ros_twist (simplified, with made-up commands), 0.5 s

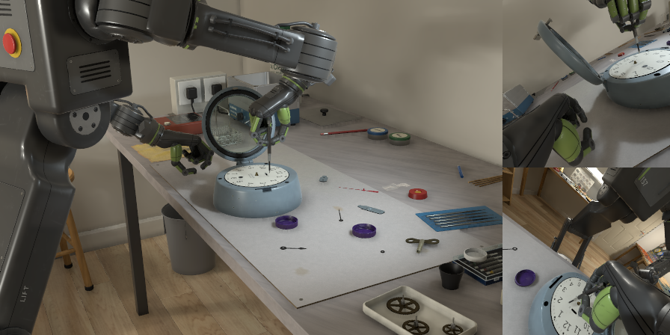R 428 -185 136, -9 6 -99, -89 44 11, 0, tips 17 35 107, 19 53 108, 7 45 63, -10 43 56, -22 41 51. L 449 45 26, 16 -34 -93, -83 47 -31, 3, tips 17 -34 107, 18 -60 107, 6 -43 74, -10 -40 66, -21 -39 59. Base. Camera -638 -989 554, 74 59 -33, 61 -79 -4

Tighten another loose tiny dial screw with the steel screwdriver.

right_twist: {linear: {x: -0.120, y: 0.090, z: -0.007}, angular: {x: -0.01, y: 0.01, z: 0.36}}
right_gripper: {position: 0.000}
right_thumb: {thumb_x: 0.000, thumb_y: 0.000, thumb_z: 0.000}
right_index: {index_x: 0.000, index_y: 0.000, index_z: 0.000}
right_middle: {middle_x: 0.000, middle_y: 0.000, middle_z: 0.000}
right_ring: {ring_x: 0.000, ring_y: 0.000, ring_z: 0.000}
right_little: {little_x: 0.000, little_y: 0.000, little_z: 0.000}
left_twist: {linear: {x: -0.001, y: 0.001, z: 0.000}, angular: {x: 0.00, y: 0.00, z: 0.00}}
left_gripper: {position: 0.003}
left_thumb: {thumb_x: 0.000, thumb_y: 0.000, thumb_z: 0.000}
left_index: {index_x: 0.000, index_y: 0.000, index_z: 0.000}
left_middle: {middle_x: 0.000, middle_y: 0.000, middle_z: 0.000}
left_ring: {ring_x: 0.000, ring_y: 0.000, ring_z: 0.000}
left_little: {little_x: 0.000, little_y: 0.000, little_z: 0.000}
cmd_vel: {linear: {x: 0.000, y: 0.000}, angular: {z: 0.000}}
